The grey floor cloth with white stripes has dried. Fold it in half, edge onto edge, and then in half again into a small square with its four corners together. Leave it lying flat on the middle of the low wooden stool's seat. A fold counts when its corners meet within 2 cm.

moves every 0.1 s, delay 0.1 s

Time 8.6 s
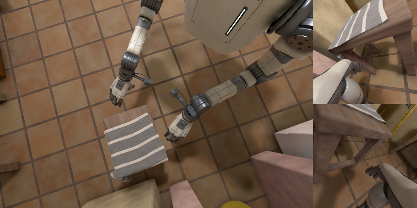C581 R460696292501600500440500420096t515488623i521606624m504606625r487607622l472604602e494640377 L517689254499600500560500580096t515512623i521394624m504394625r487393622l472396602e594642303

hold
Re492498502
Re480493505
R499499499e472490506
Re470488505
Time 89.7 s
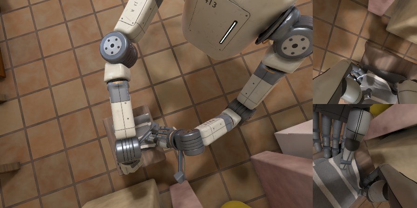C581 R469657231446582520547548426000t515542625i522553626m502547626r487547621l472549610e473600303 L492655242414549513453413511020t515471624i521435626m504436625r487435622l473433609e572643266

L515500499e514500498
L517500498
L518500498
L520499499
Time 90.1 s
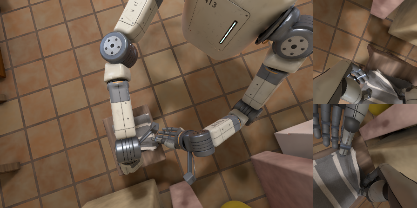C581 R469657231447582520547548426000t515542625i522553626m502547626r487547621l472549610e473600303 L500655241414549513453413511020t515471624i521435626m504436625r487435622l473433609e580644266

L523497500
L528495501
L527494503
L522495503e520498501
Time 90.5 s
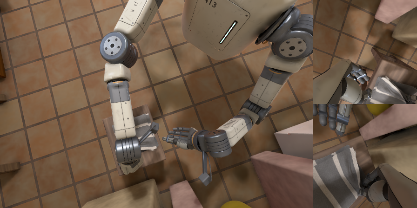C581 R469657231447582520547548426000t515542625i522553626m502547626r487547621l472549610e473600303 L510654241414549513453413511020t515471624i521435626m504436625r487435622l473433609e586644267

L515496502e517496498
L507498501
hold
hold
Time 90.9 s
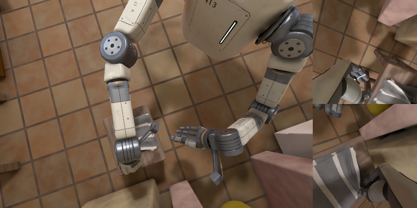C581 R469657231447582520547548426000t515542625i522553626m502547626r487547621l472549610e473600303 L515652242414549513453413511020t515471624i521435626m504436625r487435622l473433609e593643267

R501500498
R503500497
R505500496
R505501495
R505501495
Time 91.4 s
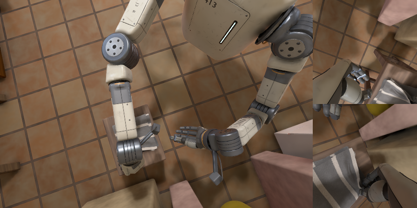C581 R470657229447582520547549426000t515542625i522553626m502547626r487547621l472549610e476600301 L515653242414549513453413511020t515471624i521435626m504436625r487435622l473433609e593643267

R506500495
R504500495
R503501496
hold
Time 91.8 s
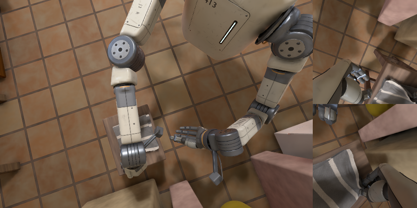C581 R472657227446582520547549426000t515542625i522553626m502547626r487547621l472549610e479600299 L515653242414549513453413511020t515471624i521435626m504436625r487435622l473433609e593643267

R501500500
hold
hold
L500505500502500502500
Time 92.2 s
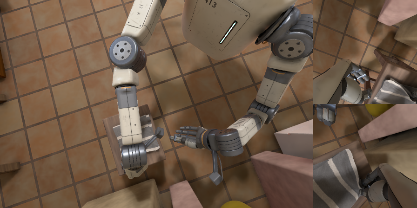C581 R473658227446582520547548426000t515542625i522553626m502547626r487547621l472549610e479600299 L515653242414549513453413511020t515471624i521435626m504436625r487435622l473433609e593643267

L500511499505499504500
L499518499508498507500
L498522499510497510500
L499525499511497510500
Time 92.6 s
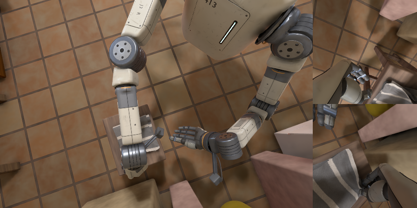C581 R473658227446582520547548426000t515542625i522553626m502547626r487547621l472549610e479600299 L514658242410540515460408502020t515471624i521435626m504436625r487435622l473433609e595645271

L499526499511497510500
L499526499511496511500
L498524499510496510500
L499519500508497508500
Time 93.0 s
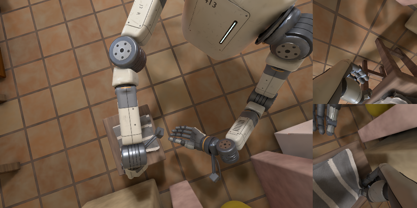C581 R473658227447582520547548426000t515542625i522553626m502547626r487547621l472549610e479600299 L513668241404522516475404484020t515471624i521435626m504436625r487435622l473433609e596648279

L499514500506498506500
L500507500
L500502500
hold
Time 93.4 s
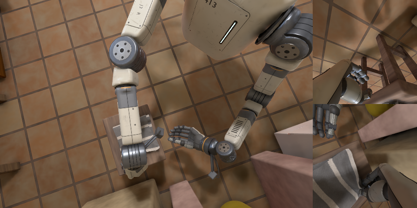C581 R473658227446582520547548426000t515542625i522553626m502547626r487547621l472549610e479600299 L513673241402514515483404477020t515471624i521435626m504436625r487435622l473433609e596650283

hold
R498500500
R496499501
R493499503
R492498503
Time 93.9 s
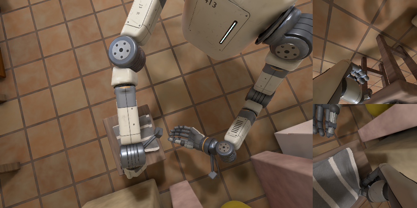C581 R471657228446582520547548426000t515542625i522553626m502547626r487547621l472549610e478600300 L513673241402514515483404477020t515471624i521435626m504436625r487435622l473433609e596650283

R491499503
R491498503
R493499503
R495499502
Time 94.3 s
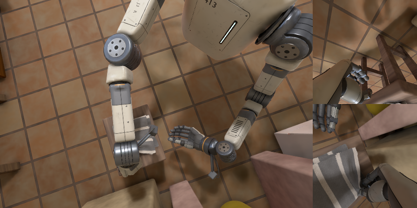C581 R468657229446582520547548426000t515542625i522553626m502547626r487547621l472549610e476600301 L513673241402514515482404477020t515471624i521435626m504436625r487435622l473433609e596650283

hold
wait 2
Lt504498500i500496501m500499500
Lt527487497i501474501m500487504r500495501l500499500
Lt546469485i503445491m499454503r498473503l497490501
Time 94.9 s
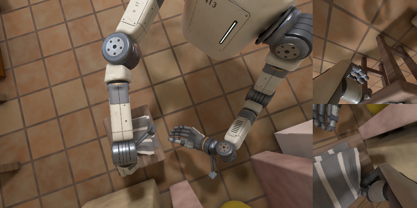C581 R467657229447582520547548426000t515542625i522553626m502547626r487547621l472549610e475600301 L513673241402514515482404477020t516470624i521435626m504436625r487435622l473433609e596650282

Lt547452469i504437479m500427488r496443494l491470496
Lt523443458i504451475m500430476r496432479l489453483
Lt499452461i503473481m501454474r497452478l490457477
Lt486470476r499477484l496476483
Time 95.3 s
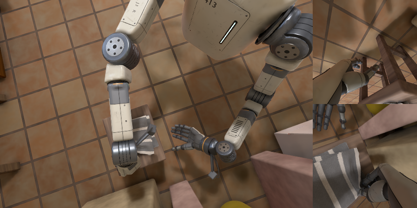C581 R467657229446582520547548426000t515542625i522553626m502547626r487547621l472549610e475600301 L513673241402514515482404477042t570426597i525371610m504367619r484383618l465405606e596650283

Lt488488491i501498498m500495495l499492493
Lt497503505i501506505m500525517r501508506l500501501
Lt494511513i502518514m500581518r503549519l502521513
Lt487518518i502522515m501608479r506593497l511565509
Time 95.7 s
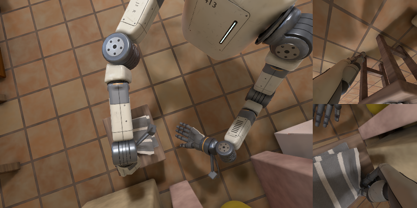C581 R467657229446582520547548426000t515542625i522553626m502547626r487547621l472549610e475600301 L513673241402514515482404477025t557397575i527363605m504353608r483361604l461381589e596650283

Lt477520514i502518510m501583443r506590452l517579476
Lt481513508i501509504r505555441l513558454
Lt488508504i501503501r502514460l509521459
Lt497503501m500500492r500500489
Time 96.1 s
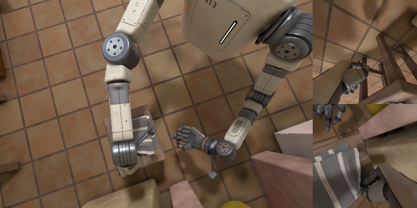C581 R467657229446582520547548426000t515542625i522553626m502547626r487547621l472549610e475600301 L513673241402514515483404477000t536418594i529389622m505460572r490463574l475463575e596650283

Lt499502500i500500499r500499494l501499495
L501495499499501500500i500497498l500499496
L502485497496503501500r500500498l500499497
L503474494492506502500r500499499
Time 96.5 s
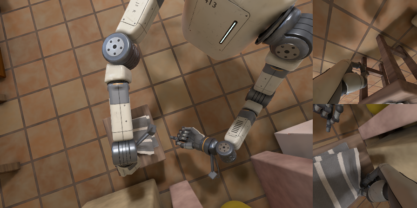C581 R467657229446582520547548426000t515542625i522553626m502547626r487547621l472549610e475600301 L513672241402514516482404477000t533421595i528394624m505460564r490463560l478463556e596650282

L504464493489508502500i501496498l500500499
L503461493487509502500
L500463494486510502500
L496467495485511503500
